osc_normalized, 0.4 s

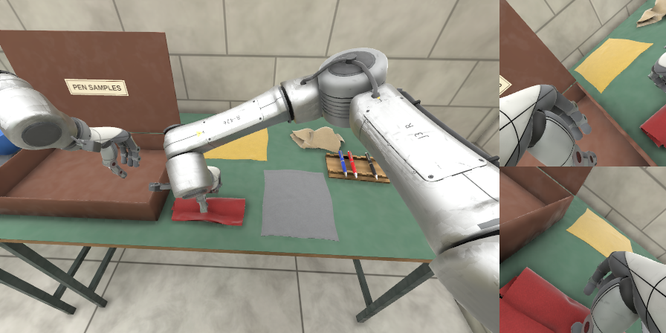R 556 66 856, 0 0 -100, 98 -20 0, 27, tips 15 21 122, 17 80 123, 6 47 80, -11 44 71. L 586 257 974, 0 0 -100, -95 32 0, 25, tips 15 -30 135, 25 -71 135, 7 -71 135, -11 -72 131. Base. Camera 135 -9 1373, 72 -9 -69, -12 -99 0

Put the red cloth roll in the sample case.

[0.003, -0.004, -0.093, 0.000, 0.000, 0.000, 0.49, 0.002, -0.017, 0.000, 0.001, 0.015, 0.000, 0.006, 0.000, 0.006, 0.000, -0.006, 0.006, 0.000, 0.000, 0.000, 0.000, 0.000, 0.000, 0.53, 0.000, 0.000, 0.000, 0.000, 0.000, 0.000, 0.000, 0.000, 0.000, 0.000, 0.000, 0.000, 0.000, 0.000, 0.000]
